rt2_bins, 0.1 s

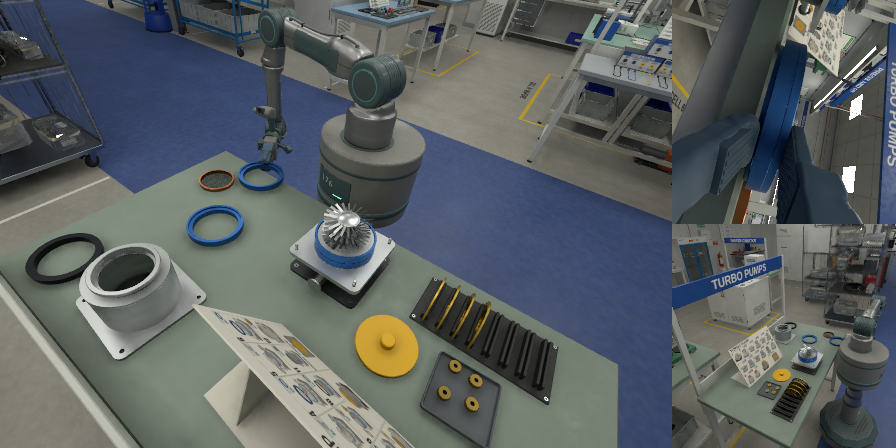R 252 -264 22, 67 74 1, -1 -1 100, 18. Base. Camera 740 572 647, -53 -49 -69, -74 66 10

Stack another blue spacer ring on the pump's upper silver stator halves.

0 127 128 134 128 128 128 255 128 128 128
